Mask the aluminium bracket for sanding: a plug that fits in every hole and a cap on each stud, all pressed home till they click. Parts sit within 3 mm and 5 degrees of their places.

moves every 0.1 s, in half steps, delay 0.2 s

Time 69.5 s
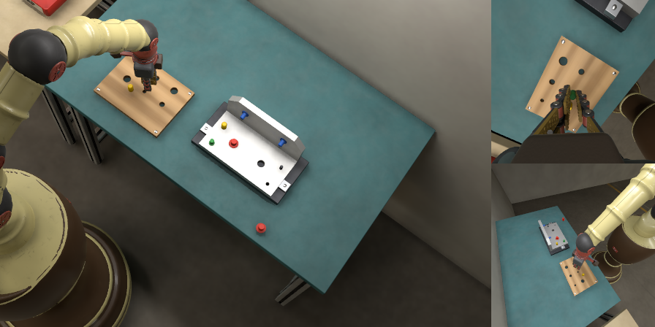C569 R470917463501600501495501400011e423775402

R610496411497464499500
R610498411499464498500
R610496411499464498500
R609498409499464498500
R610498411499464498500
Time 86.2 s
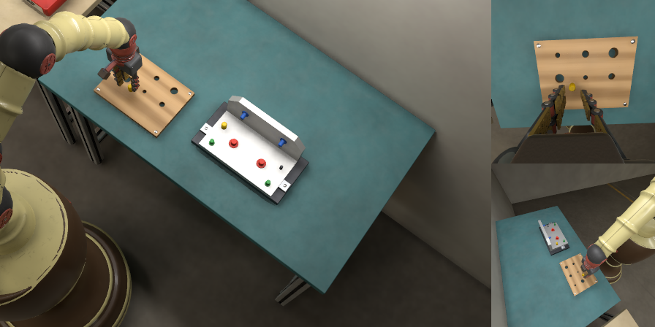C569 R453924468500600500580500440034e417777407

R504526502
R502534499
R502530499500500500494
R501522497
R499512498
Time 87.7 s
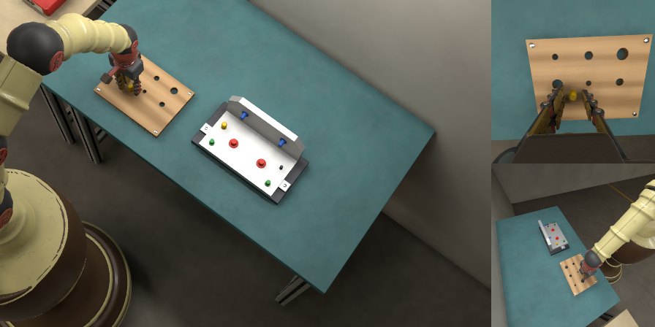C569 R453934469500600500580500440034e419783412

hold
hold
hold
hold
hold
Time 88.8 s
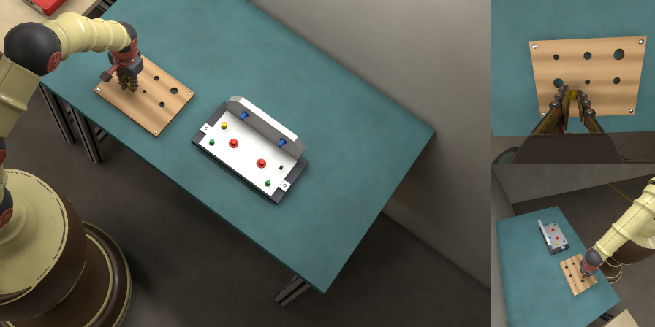C569 R453929469500600500580500440014e418780409

R590438448498488501500
R610460438497486499500
R619480433499486498500
R622492431499486498500
R623498429499484498500
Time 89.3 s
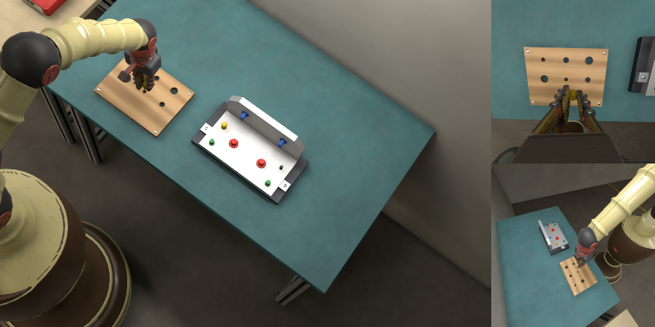C569 R469913460499600500585501447014e422773399

R623498429499484498500
R623498429499484498500
R624498430499484498500
R623500429499484498500
R624498430501484497500
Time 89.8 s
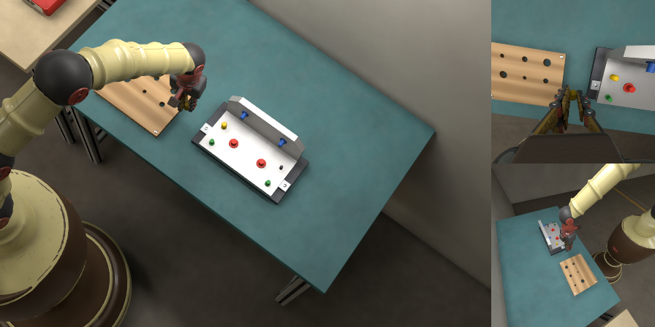C569 R500912444499600501591501458014e437776392

R621498430501484497500
R622498431498484497500
R622498431498484497500
R622498431499484498500
R620498432501484497500
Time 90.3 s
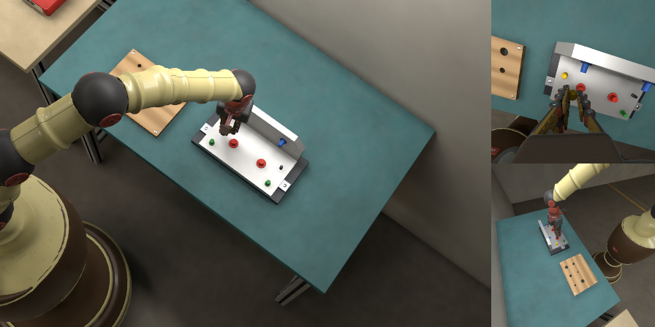C569 R532912426499600501596501471014e454785385

R615498435501484497500
R599498443498486497500
R580498454498488497500
R550498471
R526496485501496497500
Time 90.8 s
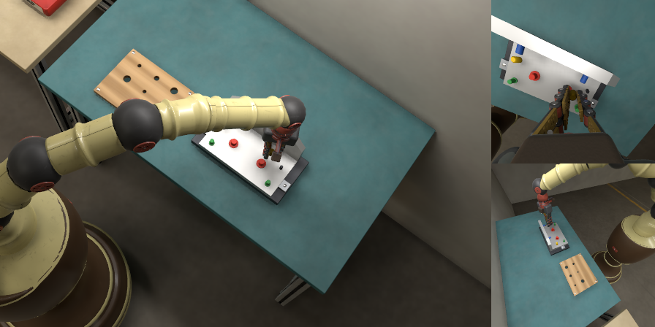C569 R562912410498600501599502485014e471800378

R507496496
hold
hold
hold
hold
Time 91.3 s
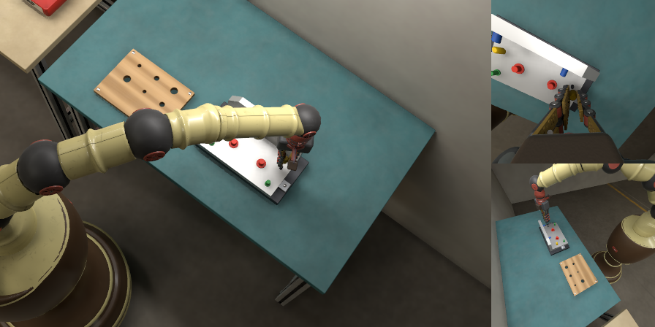C569 R569912405500600500599500489014e475804376

R497496499
R496496500
R494494501
hold
hold
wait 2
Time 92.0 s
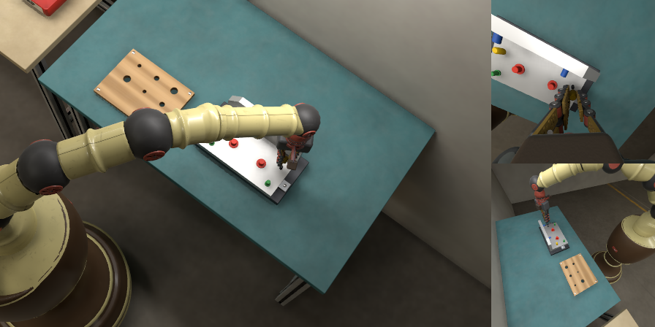C569 R569912406500600500599500488014e475804377

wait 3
R496504498
R495514496499500498500
R495530496
R496542498
R496544498
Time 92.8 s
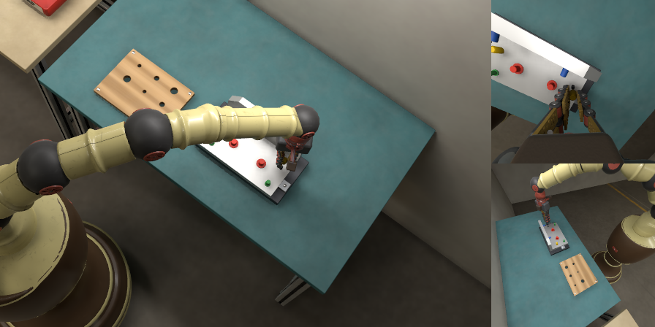C569 R569915405500600500599500489014e475805377

R496538498
R497528499501500497500
R495522499
R496520500
R496518500
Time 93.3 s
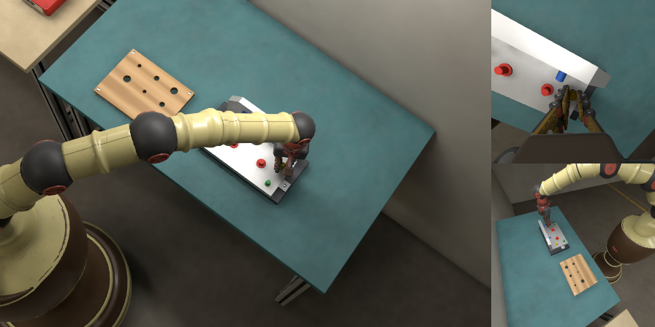C569 R569925405501600500599499488014e477810377

R497514499
R497510499
R495510499
hold
hold
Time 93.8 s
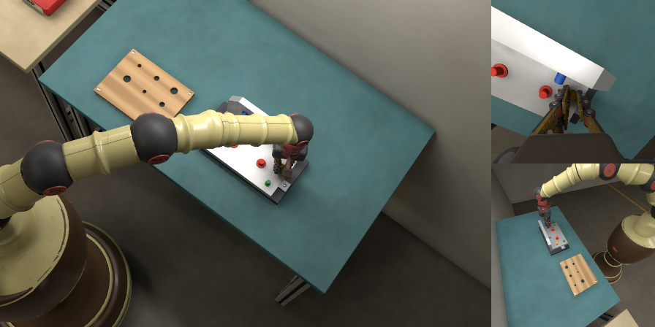C569 R569928405501600500599499488014e478812377

R496504498
R497498499500500500514
R497496499500500500508
hold
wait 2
R495494499
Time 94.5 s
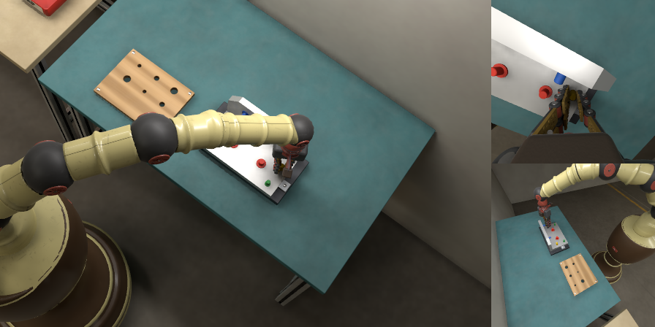C569 R569928405501600500599499488017e478812377

hold
hold
hold
hold
R497486499500500500512
R497472499
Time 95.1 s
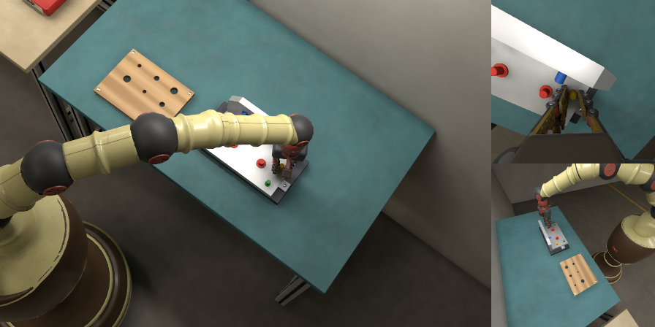C569 R569928405501600500599499488023e478811377

R497448499
R495432499502500499500
R493430495515500498500
R487444489532502500500
R483454480546504496500
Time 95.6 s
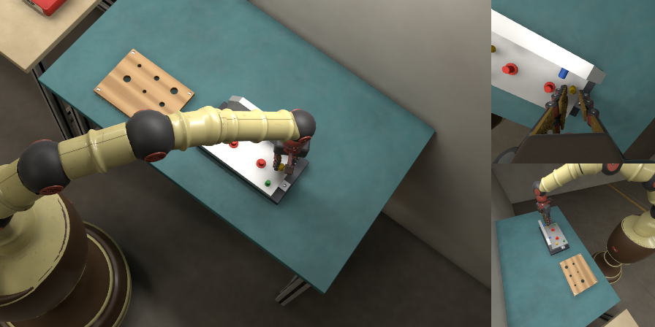C569 R569918405502600501599499489027e476806376

R481456476552504490535
R479456475551506480500
R477454476548508472500
R477454476542508464500
R479456473536508458500
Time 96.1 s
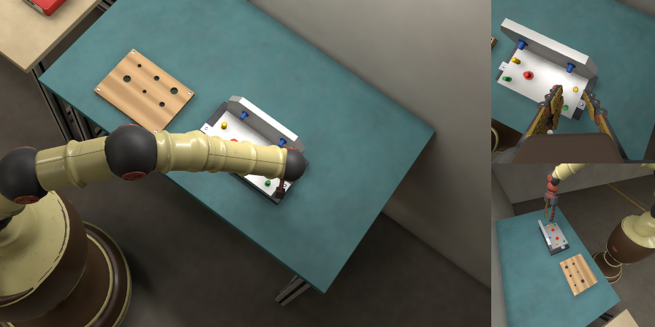C569 R565907401512591539599494484049e468792362

R483464475526506457500
R487472478516504460500
R491480484509502472500
R494488490504500484500
hold
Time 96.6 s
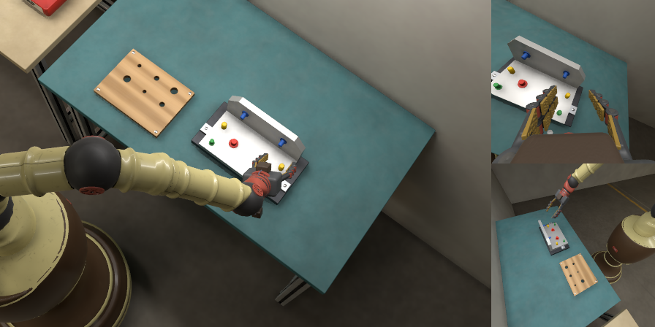C569 R561898395542570558591466475070e452783351

R497496499501500497500
hold
hold
Re503514501
hold
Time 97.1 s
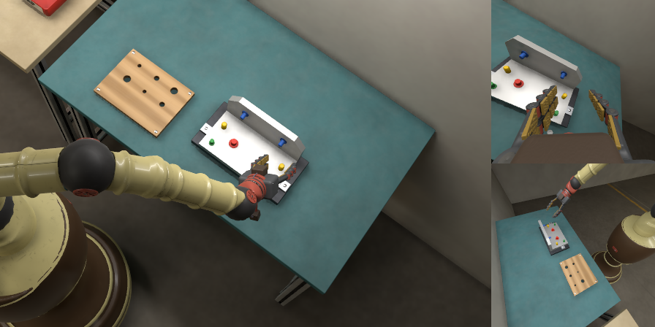C569 R561897394546567559589462474070e449784350

hold
hold
hold
hold
hold
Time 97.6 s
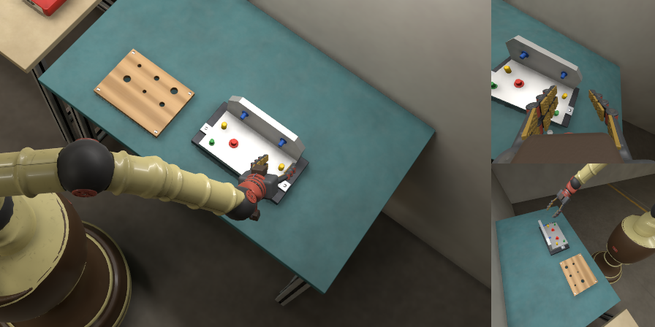C569 R561897394545567559589462474070e448784350

hold
hold
hold
hold
hold
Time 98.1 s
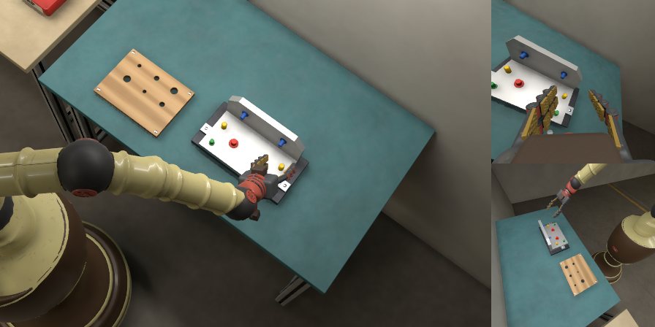C569 R561897394545567559589462474070e448784350

done
